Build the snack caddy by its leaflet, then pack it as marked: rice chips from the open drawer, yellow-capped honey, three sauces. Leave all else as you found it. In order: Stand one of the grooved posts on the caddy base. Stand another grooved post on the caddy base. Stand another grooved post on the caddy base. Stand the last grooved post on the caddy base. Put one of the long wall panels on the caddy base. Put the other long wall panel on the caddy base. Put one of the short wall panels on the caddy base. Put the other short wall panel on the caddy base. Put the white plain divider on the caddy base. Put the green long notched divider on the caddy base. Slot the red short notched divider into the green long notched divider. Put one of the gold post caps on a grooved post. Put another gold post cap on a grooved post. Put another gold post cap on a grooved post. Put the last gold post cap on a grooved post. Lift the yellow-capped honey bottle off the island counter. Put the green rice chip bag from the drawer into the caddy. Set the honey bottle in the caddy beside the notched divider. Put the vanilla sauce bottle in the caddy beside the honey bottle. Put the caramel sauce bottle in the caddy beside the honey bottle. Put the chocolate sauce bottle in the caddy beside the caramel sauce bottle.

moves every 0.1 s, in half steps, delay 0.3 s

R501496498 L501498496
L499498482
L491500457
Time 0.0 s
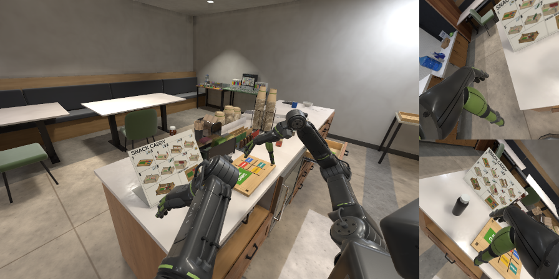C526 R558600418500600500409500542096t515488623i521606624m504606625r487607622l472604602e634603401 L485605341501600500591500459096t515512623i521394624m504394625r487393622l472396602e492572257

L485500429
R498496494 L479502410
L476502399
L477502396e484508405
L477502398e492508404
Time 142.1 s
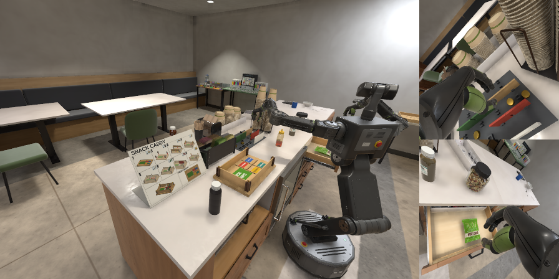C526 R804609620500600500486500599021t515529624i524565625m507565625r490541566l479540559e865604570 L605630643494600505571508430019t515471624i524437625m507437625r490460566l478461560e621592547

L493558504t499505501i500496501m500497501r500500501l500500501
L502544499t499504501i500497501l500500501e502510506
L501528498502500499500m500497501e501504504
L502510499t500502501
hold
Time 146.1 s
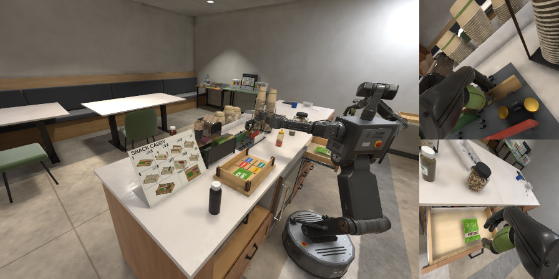C526 R804609620500600500486500599021t515529624i524565625m507565625r490541566l479540559e865604570 L598658648492599507577510436001t515461624i523445625m506445625r490460560l479460554e624602552

L501492498
L499474498
L502452499r500499498l500499498
L504426499
L503406497
L513398488500506500500t501485495r499499499e494460487
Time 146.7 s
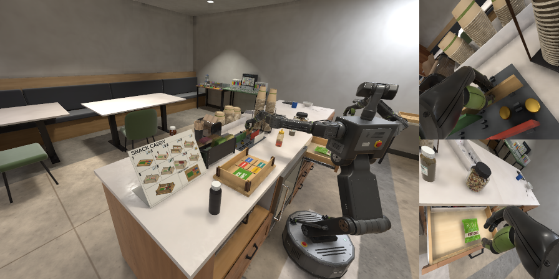C526 R804609620500600500486500599021t515529624i524565625m507565625r490541566l479540559e865604570 L598653648492599507577510437001t515461624i523445625m506445625r490459558l478459552e623600552

L533406471498512501500
L554422457496518501500
L569440446498524499500
L576450441497526497500
L578454439495526497500
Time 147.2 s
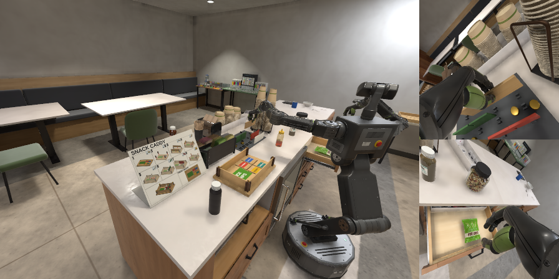C526 R804609620500600500486500599021t515529624i524565625m507565625r490541566l479540559e865604569 L605629643492599506571510430001t515461624i523445625m506445625r490458556l478458551e620592546

L578454441495526497500
L578454441495526497500
L580454440495528497500
L580454440495528497500e495484476
L580454440495526497500e497484482
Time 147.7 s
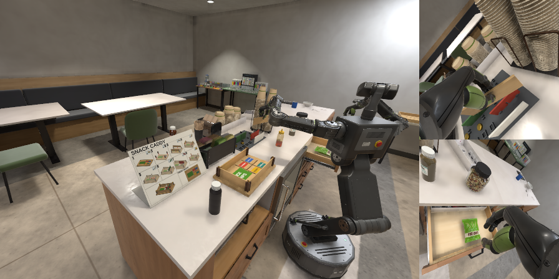C526 R804609620500600500486500599021t515529624i524565625m507565625r490541566l479540559e865604570 L628615625495600505550507414001t515461624i523445625m506445625r489458556l478458551e615590534

L578454441495526497500e498486488
L578454441494526495500e500486492
L577454443494526495500e501484498
L567462451495524497500e505480503
L551470462496518499500e504484505
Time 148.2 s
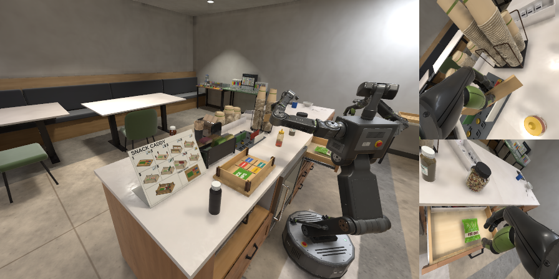C526 R804609620500600500486500599021t515529624i524565625m507565625r490541566l479540559e865604570 L647604611498600503529503404001t515461624i523445625m506445625r489458556l478458551e614586529

L536478473498512499500
L522486483498508499500
L512492490
hold
hold
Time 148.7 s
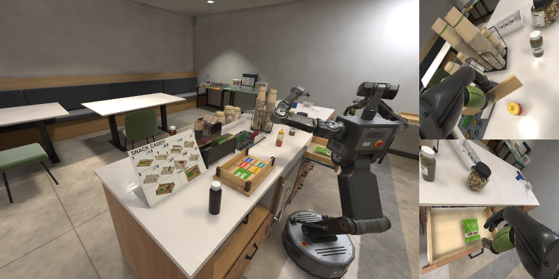C526 R804609620500600500486500599021t515529624i524565625m507565625r490541566l479540559e865603570 L660597602499600500514500401001t515461624i523445625m506445625r489458556l478458551e615582529

L501498498
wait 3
B500500504
B500499515
B501498531
B502496546
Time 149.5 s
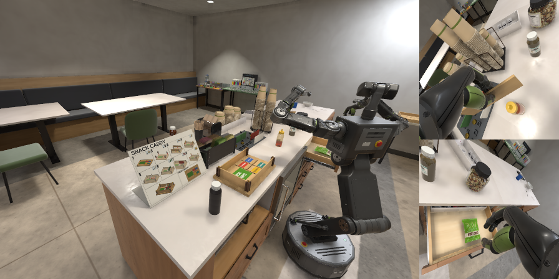C526 R803609620500600500486500599021t515529624i524565625m507565625r490541566l479540559e865603570 L660597601499600500515500401001t515461624i523445625m506445625r489458556l478458551e615582529

B502495557
B502495565
B502495569
B503495568
B503495563
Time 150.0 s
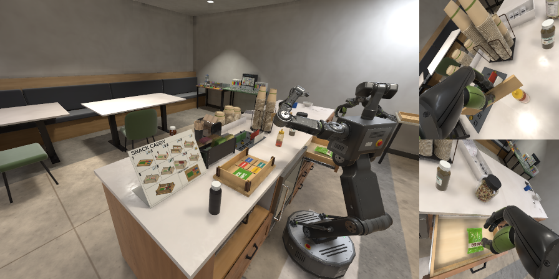C526 R781609631500600500466500594021t515529624i524565625m507565625r490541566l479540559e853603591 L645597583499600500535500406001t515461624i523445625m506445625r489458556l478458551e615582506

B502496555
B501497544
B501498529
B500499513
hold
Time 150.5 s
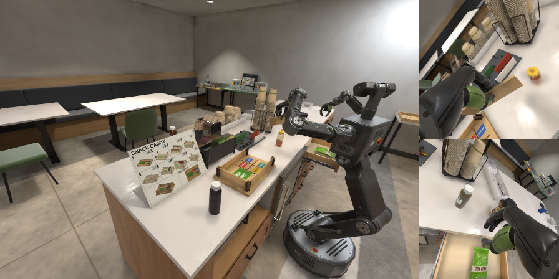C526 R757609637500600500447500585021t515529624i524565625m507565625r490541566l479540559e834603615 L633597562500600500553500415001t515461624i523445625m506445625r489458556l478458551e621582479

hold
hold
hold
L492506488500510500500
L480514477502520499500
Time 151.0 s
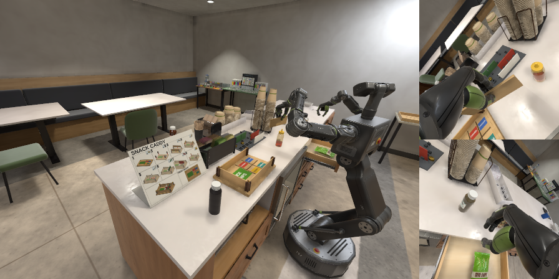C526 R755609637500600500446500584021t515529624i524565625m507565625r490541566l479540559e832603617 L633597560500600500554500416001t515461624i523445625m506445625r489458556l478458551e622582476

L473522464502528499500
L467528460502534501500
L464528459502538501500
L464528459502538499500
L464530459502538499500
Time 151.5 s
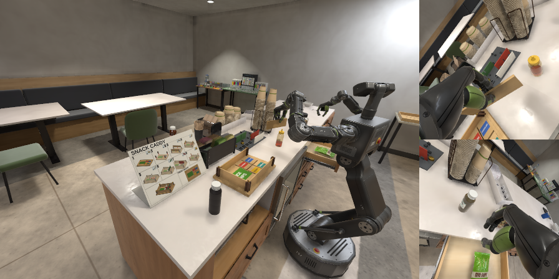C526 R755609637500600500446500584021t515529624i524565625m507565625r490541566l479540559e832603617 L627602554499600501536501407001t515461624i523445625m506445625r489458556l478458551e624589465

L465530460502538499500
L465528460502538501500
L464528459502538501500
L466528458502538499500
L466528458502538499500
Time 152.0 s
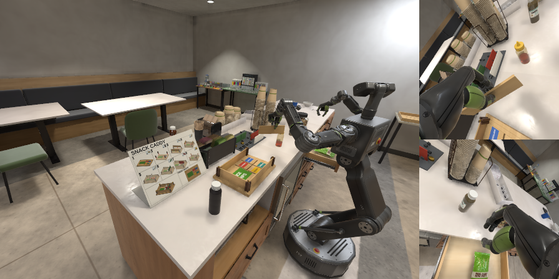C526 R755609637500600500446500584021t515529624i524565625m507565625r490541566l479540559e832604617 L617610543500600503501503400001t515461624i523445625m506445625r489458556l478458551e629595452

L464530459502538501500t500486495m500509496r500499500
L465530460502538501500
L465528460502538501500
L465528460501538502500
L468530462501538502500
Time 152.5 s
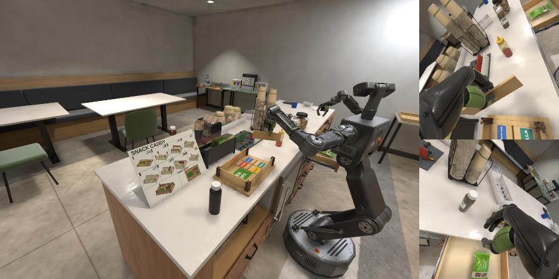C526 R755609637500600500446500584021t515529624i524565625m507565625r490541566l479540559e832604617 L606620531501600506463506407001t514461624i523445625m506445625r490457556l478458551e631596448

L470534463502536499500
L479542473500524500500
L490546486501512502500
L498534494501506502500
L503520497
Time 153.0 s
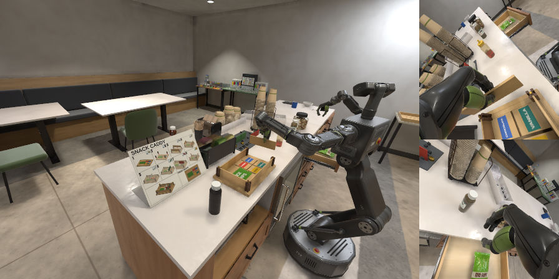C526 R755609637500600500446500584021t515529624i524565625m507565625r490541566l479540559e832603617 L598631523503600507438507422001t514461624i523445625m507445625r490457556l478458551e629596451

L504508499
hold
hold
L502500501501498502500
L501502502504496505500
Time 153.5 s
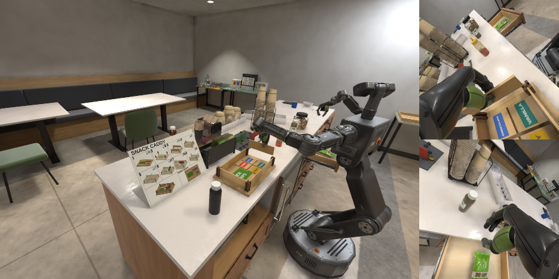C526 R755609637500600500446500584021t515529624i524565625m507565625r490541566l479540559e832603617 L597635522502600507437507423001t514461624i523445625m507445625r490457556l478458551e629596451

L502506499
L503508497
L502504499
L502502499
L502502499
L504504499
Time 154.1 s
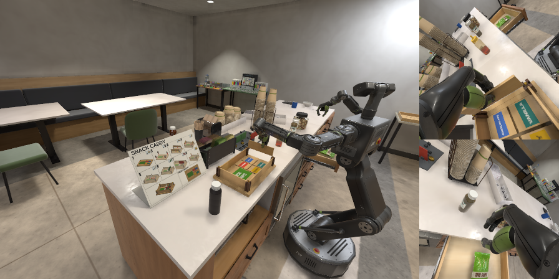C526 R755609637500600500446500584021t515529624i524565625m507565625r490541566l479540559e832603617 L597637522500600508438507422001t514461624i523445625m507445625r490457556l478458551e630597450

L504506499
L502508499t501486495i499507497m499509495
L502510499
L504510499
L504504499
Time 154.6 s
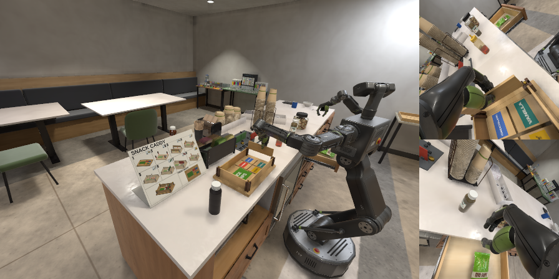C526 R755609637500600500446500584021t515529624i524565625m507565625r490541566l479540559e832603617 L597639523500600509438507422001t514461624i523445625m507445625r490457556l478458551e630597449

hold
hold
L502508499498500501500
L502520499
L502530499
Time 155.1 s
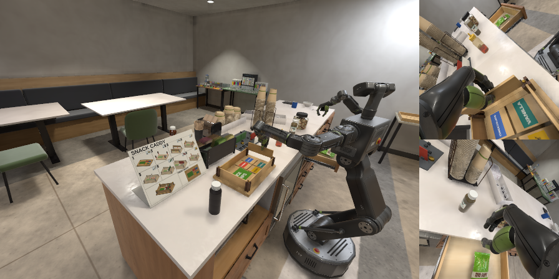C526 R755609637500600500446500584021t515529624i524565625m507565625r490541566l479540559e832603617 L597641523500600508438507422001t515461624i524445625m506445625r490457556l478458551e630597449

L504534499501500502500
L504536499
L504534499
L502526499
L502518499
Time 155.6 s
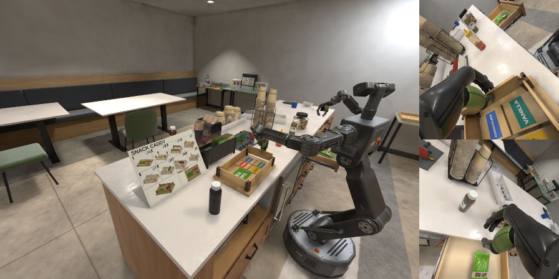C526 R755609637500600500446500584021t515529624i524565625m507565625r490541566l479540559e832603617 L597651523499600507438505422001t515461624i524445625m506445625r490457556l478458551e630597449

hold
hold
L503498497
Lt502485495
hold
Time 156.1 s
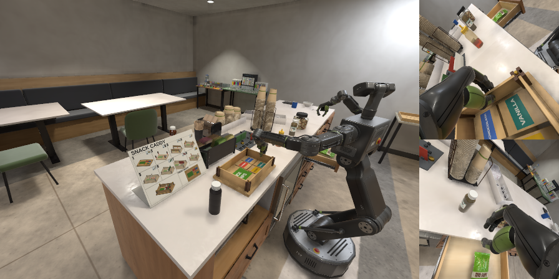C526 R755609637500600500446500584021t515529624i524565625m507565625r490541566l479540559e832603617 L597654523499600508438505421001t515461624i524445625m506445625r490457556l478458551e630597450

L502498499
Lt501492498i499503499m500505498
L502496499t499500500i500500501m500501500
Lt500502500i500498500m500498500
L502496499t500504500i500496500m500496500
L502490499t500509499i501488500m500490499r500501502l500501501
L502482499i500491500m500491500r500500504l501503503
L502466499t500505500i500495500m500494501r500501504l501502505
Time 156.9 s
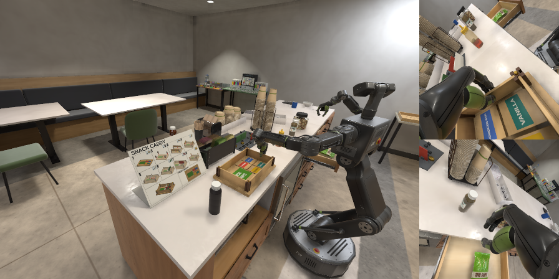C526 R755609637500600500446500584021t515529624i524565625m507565625r490541566l479540559e832604617 L597654523499600508438505421006t515464625i524444625m506443625r490457556l478458551e630597450

L502448499r501503504l501501503
L507438515500494500500r500502504l500500502
L512436538500482500500r500501505l500500502
L518448559500472500500
L520472571502466499500r500500502
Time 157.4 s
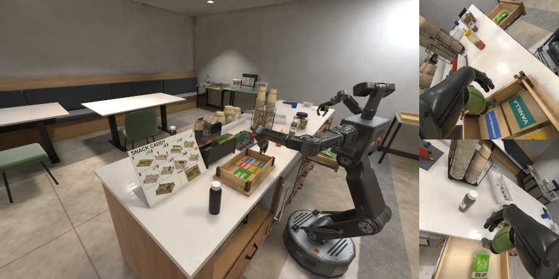C526 R755609637500600500446500584021t515529624i524565625m507565625r490541566l479540559e832603617 L597646523499600508439505421022t515472625i524435625m507435626r490459561l479461555e630597449

L521488577502464499500r500500501l501500502
L521494577502464499500
L521494577502464499500
L521492577504464499500l500500501
L521492577504464499500l500500501
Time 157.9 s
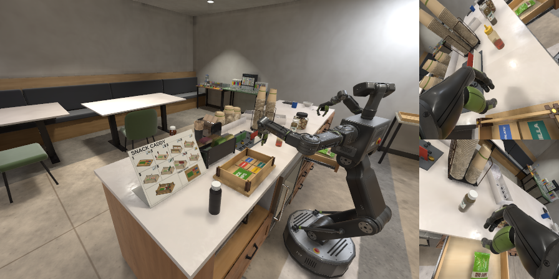C526 R755609637500600500446500584021t515529624i524565625m507565625r490541566l479540559e832603617 L602637543497600508467506406021t515471625i524435625m507435626r490460566l479461558e628597454

L521492577502464499500
L522492579502464499500
L522492579502462501500
L521492577502462501500e485492561
L519492576504464499500e487486567
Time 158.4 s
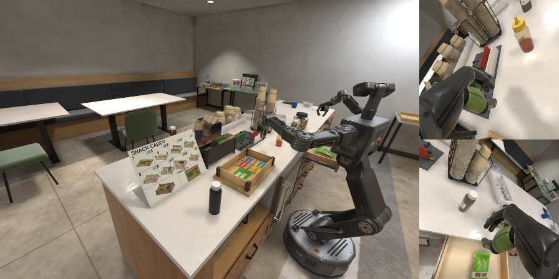C526 R755609637500600500446500584021t515529624i524565625m507565625r490541566l479540559e832603617 L607635565496600508500508400021t515471625i524435625m507435626r490460566l479461559e623597465

L519492578504464499500e487488575
L521494577502462499500
L521492577502462499500
L519492578502464499500
L519492578502464499500
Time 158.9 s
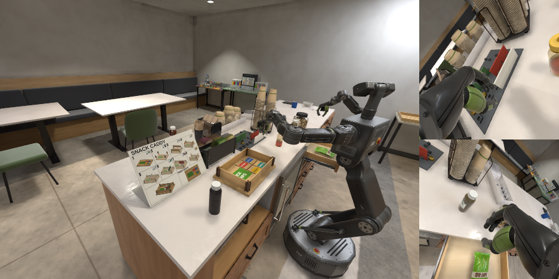C526 R755609637500600500446500584021t515529624i524565625m507565625r490541566l479540559e832604617 L611634585495600508530509405021t515471625i524435625m507435626r490460566l479461559e619594485

L521492575502464501500
L521494575502464501500
L521496575502464499500
L518512566502468499500
L512538547502476499500
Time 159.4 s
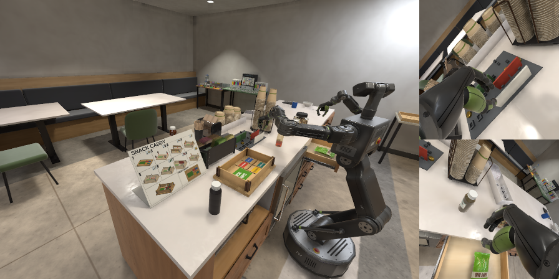C526 R755609637500600500446500584021t515529624i524565625m507565625r490541566l479540559e832603617 L616633606493599507560510421021t515471625i524435625m507435626r490460566l479461559e622593511

L508554525502486499500e516522539
L502554508e505522517
L499542498e501516504
L501528496
L499510498
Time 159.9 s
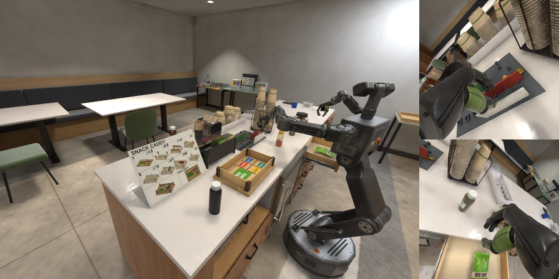C526 R756609637500600500446500584021t515529624i524565625m507565625r490541566l479540559e833603616 L619642620492600506577510436021t515471625i524435625m507435626r490460566l479461559e628596526

hold
hold
hold
hold
hold
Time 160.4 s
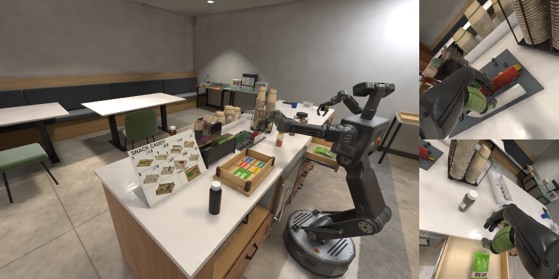C526 R756609637500600500446500584021t515529624i524565625m507565625r490541566l479540559e832603617 L619647620492599506576510436021t515471625i524435625m507435626r490460566l479461559e628598526

L499498496
L498498494
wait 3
L501518496
L500536494
L500540494
L499532496
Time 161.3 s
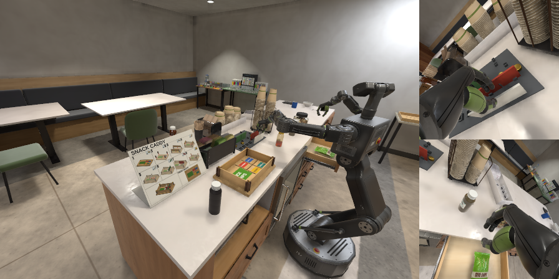C526 R756609637500600500446500584021t515529624i524565625m507565625r490541566l479540559e832603617 L619647620492599506576510436021t515471625i524435625m507435626r490460566l479461559e627599525

L501522498
L501514498
hold
hold
hold
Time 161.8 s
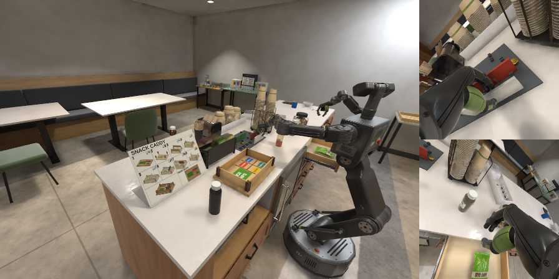C526 R756609637500600500446500584021t515529624i524565625m507565625r490541566l479540559e832603617 L619656619492599506576510436021t515471625i524435625m507435626r490460566l479461559e628603525

Lt500494500i500505500m500506500
hold
Lt500494500i500505500m500506500
Lt500494500i500506500m500507500
Lt500494500i500505500m500506500
Lt500494500i500506500m500507500
